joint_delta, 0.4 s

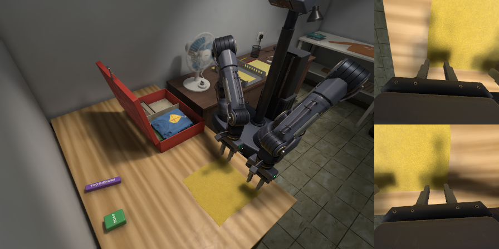R joints -48 43 3 103 -29 49 71, 351 94 59, 13 -1 -99, 0 -100 1, 36. L joints -1 9 -8 125 -28 39 12, 364 272 62, 13 0 -99, -1 -100 0, 36. Torso joints 422. Base. Camera 888 473 802, -47 -59 -66, -79 61 2

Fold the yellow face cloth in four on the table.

R496535519439532540493504 L482600522348540589496503 B500500500
